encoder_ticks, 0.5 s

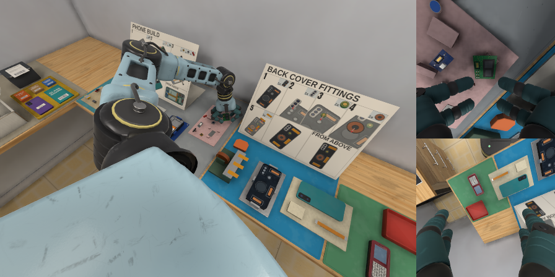R joints 106 31 -91 75 -79 101 134, 544 -164 332, 0 0 -100, 0 100 0, 112, tips 19 -66 131, 19 66 131, -19 66 131, -19 -66 131. L joints 62 75 -90 81 -83 58 -29, 443 460 19, 7 -16 -99, 86 -49 14, 31, tips 19 24 109, 19 -23 109, -19 -24 109, -19 24 109. Torso joints 737. Base. Head 58 55. Camera 92 62 624, 30 48 -82, 85 -53 0
3253,2402,1016,2896,1151,3194,3577,112,19,-66,131,19,66,131,-19,66,131,-19,-66,131,2757,2906,1026,2969,1104,2709,1722,31,19,24,109,19,-23,109,-19,-24,109,-19,24,109,737,0,0,2048,2708,2674

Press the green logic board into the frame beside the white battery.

3253,2402,1016,2896,1151,3194,3577,112,19,-66,131,19,66,131,-19,66,131,-19,-66,131,2741,2884,1022,2938,1113,2695,1708,21,19,19,109,19,-18,109,-19,-19,109,-19,19,109,737,0,0,2048,2708,2674
